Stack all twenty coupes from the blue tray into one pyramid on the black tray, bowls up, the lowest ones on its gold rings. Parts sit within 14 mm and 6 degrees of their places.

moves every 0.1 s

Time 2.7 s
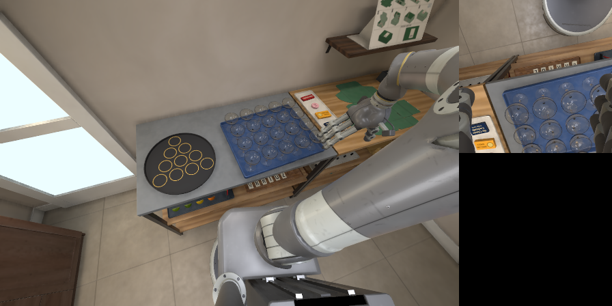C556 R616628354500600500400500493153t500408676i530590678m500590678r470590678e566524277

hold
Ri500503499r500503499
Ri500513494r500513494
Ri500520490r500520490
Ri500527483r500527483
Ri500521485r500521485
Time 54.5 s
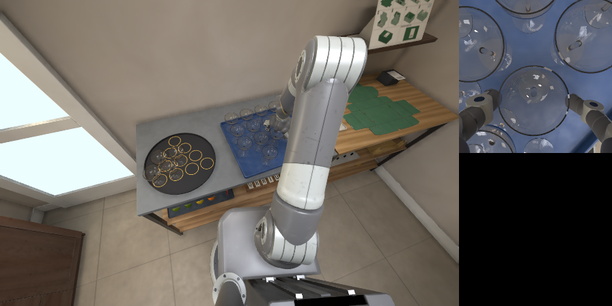C556 R569686408513597522586500449085t500443676i530615665m500550678r470614665e548544329

Ri500497502r500492505
Ri500494504r500492505
R501497499
R501492499r500494503
R503484496
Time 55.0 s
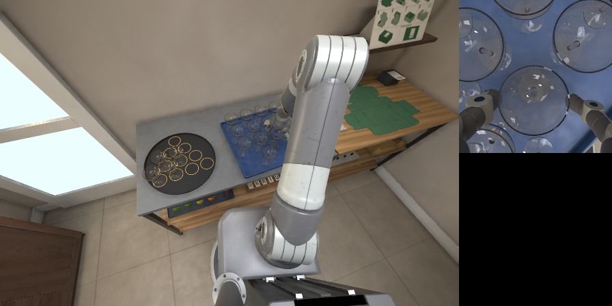C556 R570684408513597522586500449085t500443676i530606671m500551678r470603672e548543328

R506479491
R511474480
R515471469500499500500
R520469465500497500500
R522468466499495500500
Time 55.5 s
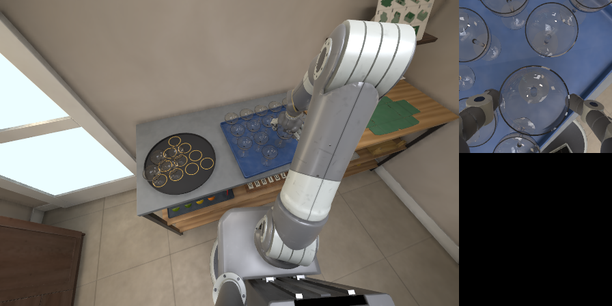C556 R577670396513596523587500451085t500443676i530606671m500551678r470600673e550533313

R517465476499494501500
R508463487499494501500
R491466497499494500500
R473472506500494500500
R459480510500493500500
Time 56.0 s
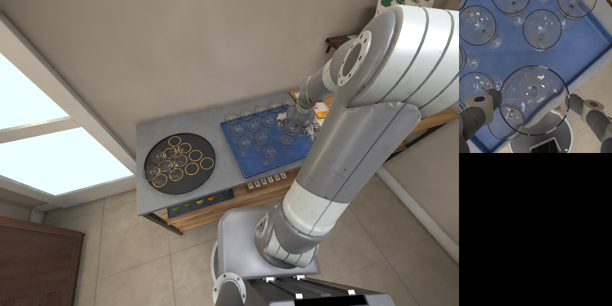C556 R576652390510596524592500461085t500443676i530606671m500551678r470600673e549525297

R451487510499492500500e491497495
R448493508499491500500
R448497507500491500500
R447499507500491500500
R447499506500491501500
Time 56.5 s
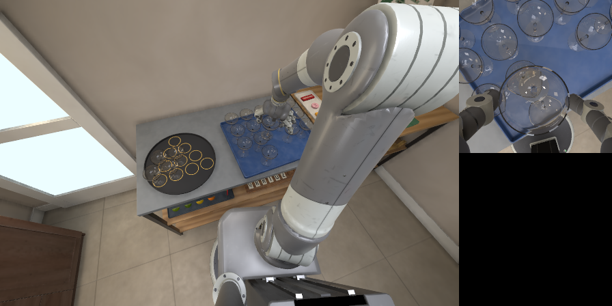C556 R548648394507597525597499477085t500443676i530606671m500551678r470600673e543524296

R447500506500490501500
R448500506500490501500
R448501505500490501500
R448502505500489500500
R447501505501489500500
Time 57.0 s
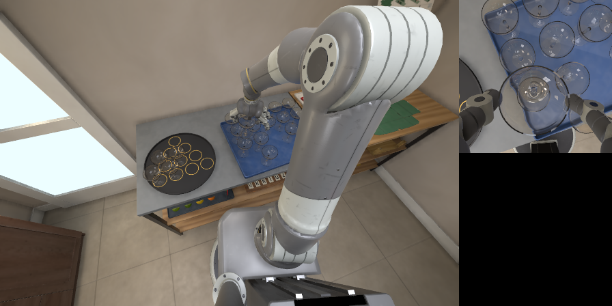C556 R519649397501597526600500496085t500443676i530606671m500551678r470600673e538526300

R447502505500490501500
R448503505500490501500
R448504506500489500500e491508517
R448505506501490500500
R449506506500490501500
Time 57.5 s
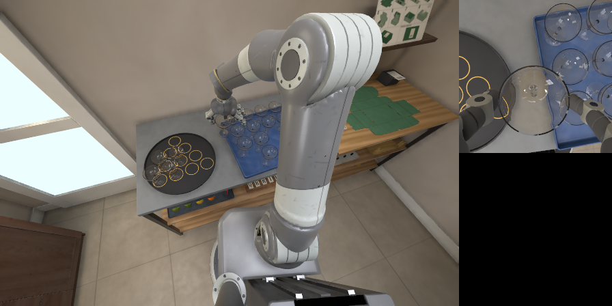C556 R490651399497597525599499515085t500443676i530606671m500551678r470600673e531530309

R448508506500490501500
R449509507501490501500
R449510507501490501500
R449510507500491501500
R449510507500491500500
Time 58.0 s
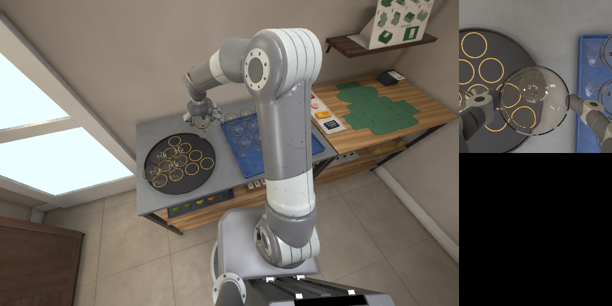C556 R464656402492597524595500532085t500443676i530606671m500551678r470600673e520538320

R449511506501491500500e478521520
R449512505501492501500
R449512504500493501500
R449512503500493501500
R450514500501493501500
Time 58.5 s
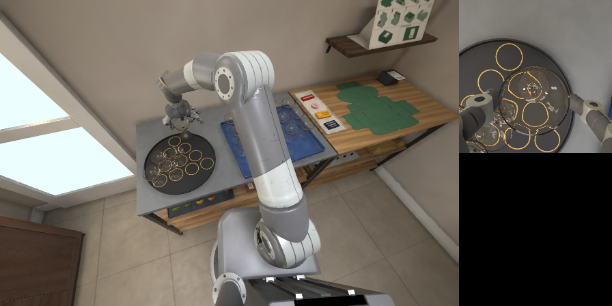C556 R436662405489597522589500546085t500443676i530606671m500551678r470600673e506552330

R451516494501494501500
R454518488501495501500
R462521480501496500500
R471523474501497500500e482511497
R481521475
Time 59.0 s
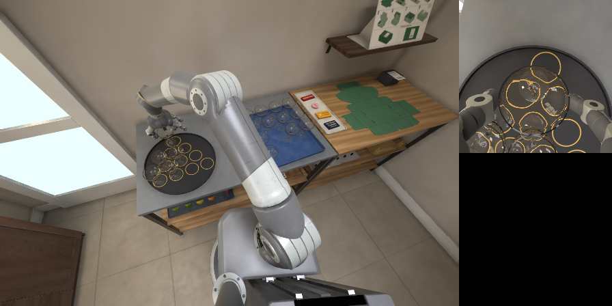C556 R412673398487597522584499555085t500443676i530606671m500551678r470600673e492563331

R490518480500500501500
R496513486
R498508492
R500503497
hold
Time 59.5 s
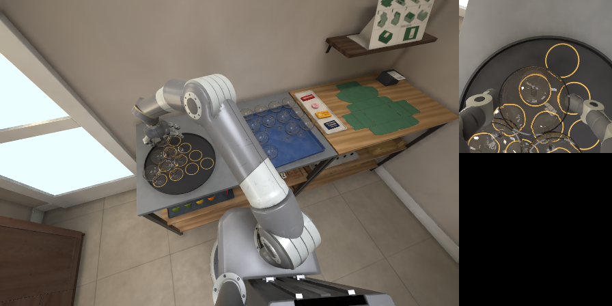C556 R407681390486597522584500555085t500443676i530606671m500551678r470600673e489563330

hold
hold
R502506496
R503512494
R502512495
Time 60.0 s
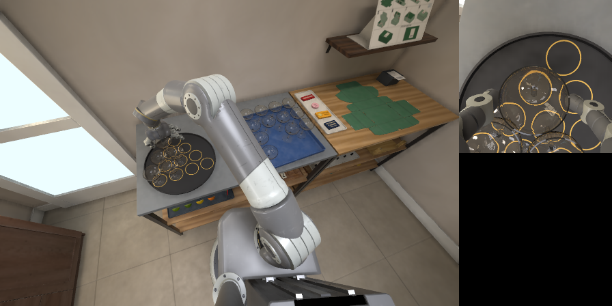C556 R408684389486597522584500555085t500443676i530606671m500551678r470600673e488564330

R501506498t500504500m500494500
R501502499499500499500t500501500m500498500
R500500500t500499500m500501500
Rt500498500m500502500
Rt500496500m500503500
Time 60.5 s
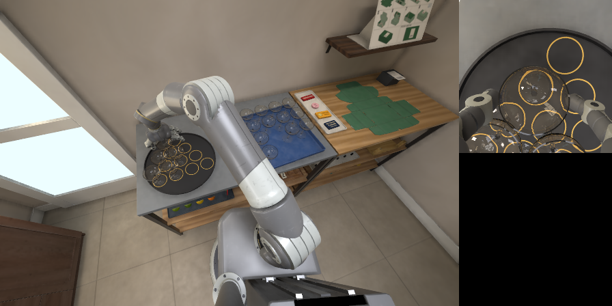C556 R408686389487597521584500555088t500442676i530606671m500553678r470600673e488565330

Rt500495500m500504500
R500499500i500509494m500506500r500512494
R499495501t500499500i500513491m500505500r500518489
R498490502i500512491r500518488
R498481502i500509493r500512490
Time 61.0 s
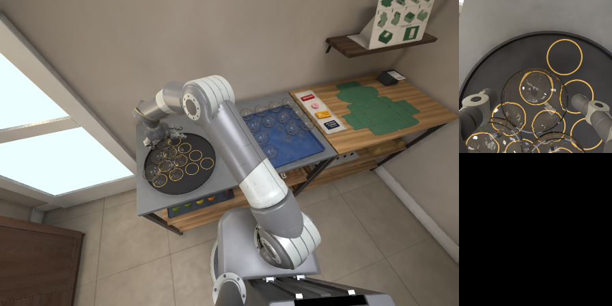C556 R407683389487597521583500555097t500438676i530617663m500559678r470618662e488564330

R501475502499500500500t500499500m500502500r500508494
R513475503i500505496m500502500r500505496
R528478504i500505496
R540482506500502500500
R547485506499504500500r500502498e531477498
